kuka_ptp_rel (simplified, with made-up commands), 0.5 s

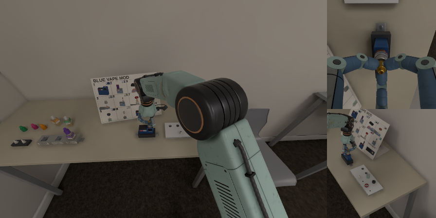R joints -27 34 75 -5 63 -121, 509 268 961, -1 0 -100, -87 50 1, 9, tips 0 -13 132, 11 6 132, -10 6 132. Torso joints 246. Camera 57 207 1498, 73 -3 -69, -4 -100 0

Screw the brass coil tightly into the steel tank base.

PTP_REL {A1 0.13, A2 -0.07, A3 0.10, A4 0.35, A5 -0.13, A6 55.28}
GRIP(0.0)
SET_thumb({thumb_x 0.0, thumb_y 2.1, thumb_z -1.7})
SET_index({index_x -2.2, index_y -1.1, index_z -2.3})
SET_middle({middle_x 2.7, middle_y -1.5, middle_z -2.2})
